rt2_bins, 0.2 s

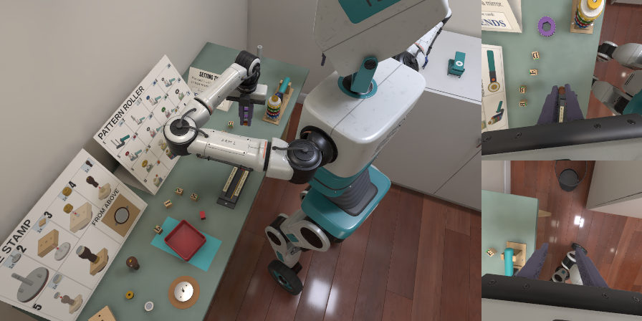R 325 -360 968, 0 0 -100, -92 -39 0, 62. L 364 111 967, 0 1 -100, -82 -57 0, 15. Base. Camera -157 666 1859, 39 -39 -83, -71 -70 0

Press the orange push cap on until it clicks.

0 128 128 128 128 128 128 132 134 90 130 128 128 119 255 128 128 128
